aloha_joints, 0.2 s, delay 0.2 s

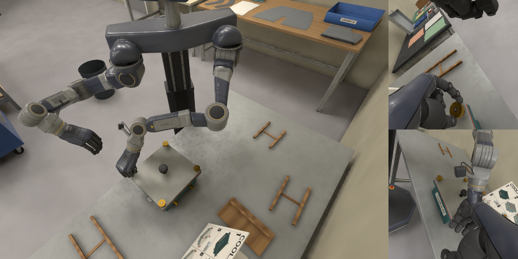R joints 107 70 -69 95 109 -109 -80, 266 -435 242, 0 -1 -100, 26 97 -1, 40, tips 15 19 124, 21 74 126, 4 74 125, -13 75 122, -28 76 109. L joints -30 71 -85 65 43 -61 52, 359 -310 128, 0 0 -100, -63 77 0, 5, tips 0 -32 125, 29 -59 126, 7 -44 69, -10 -42 62, -21 -41 56. Torso joints 674. Base. Camera 855 -88 916, -64 10 -76, 22 97 -5
[-0.515, 1.247, -1.483, 1.133, 0.745, -1.063, 0.905, 0.05, 0.000, -0.032, 0.125, 0.029, -0.059, 0.126, 0.007, -0.044, 0.069, -0.010, -0.042, 0.062, -0.021, -0.041, 0.056, 1.863, 1.221, -1.204, 1.660, 1.911, -1.907, -1.394, 0.41, 0.015, 0.019, 0.124, 0.021, 0.074, 0.126, 0.004, 0.074, 0.125, -0.013, 0.075, 0.122, -0.028, 0.076, 0.109, 0.674, 0.000, 0.000, 0.000]

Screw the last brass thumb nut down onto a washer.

[-0.515, 1.247, -1.484, 1.133, 0.744, -1.062, 0.905, 0.14, 0.002, -0.024, 0.125, 0.027, -0.066, 0.126, 0.007, -0.044, 0.070, -0.010, -0.041, 0.061, -0.021, -0.041, 0.057, 1.863, 1.221, -1.204, 1.661, 1.911, -1.907, -1.394, 0.41, 0.015, 0.019, 0.124, 0.021, 0.074, 0.126, 0.004, 0.073, 0.125, -0.013, 0.075, 0.122, -0.028, 0.077, 0.109, 0.674, 0.000, 0.000, 0.000]
